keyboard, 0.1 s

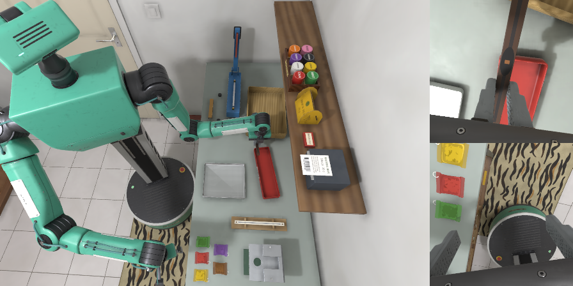R -236 1034 28, 0 100 0, -94 0 -35, 110. L 193 1111 590, 0 100 -1, 100 0 4, 15. Base. Camera 1229, -3 88 47, 100 4 0

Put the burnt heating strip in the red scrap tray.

L> d9 r1 s26 x4
